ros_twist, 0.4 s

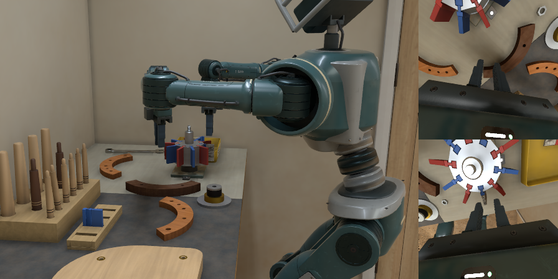R 453 -101 889, 1 -2 -100, 44 -90 2, 24. L 528 81 880, 1 -1 -100, -80 60 -2, 21. Base. Camera -347 1281 1271, 49 -84 -25, -86 -50 1

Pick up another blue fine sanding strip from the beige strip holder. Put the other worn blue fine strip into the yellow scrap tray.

right_twist: {linear: {x: -0.011, y: 0.013, z: 0.000}, angular: {x: 0.02, y: 0.02, z: -0.05}}
right_gripper: {position: 0.024}
left_twist: {linear: {x: -0.056, y: 0.254, z: 0.001}, angular: {x: 0.01, y: -0.01, z: -0.35}}
left_gripper: {position: 0.021}
cmd_vel: {linear: {x: 0.000, y: 0.000}, angular: {z: 0.000}}
